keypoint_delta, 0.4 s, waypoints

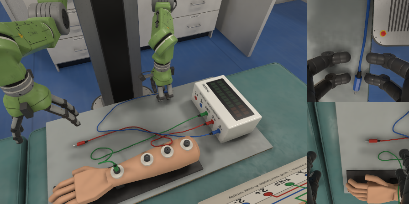R -289 451 301, 0 100 0, 93 0 37, 126, tips 18 -74 147, 18 74 147, -18 74 147, -18 -74 147. L 31 605 558, 0 100 0, -32 0 95, 20, tips 18 18 130, 18 -18 130, -18 -18 130, -18 18 130. Base. Camera 612, 0 76 65, 100 0 0

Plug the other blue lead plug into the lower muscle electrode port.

R500501500500499499500499499 L500502501502499491497499506t500496501i500505500m500505500r500496501 B500500500
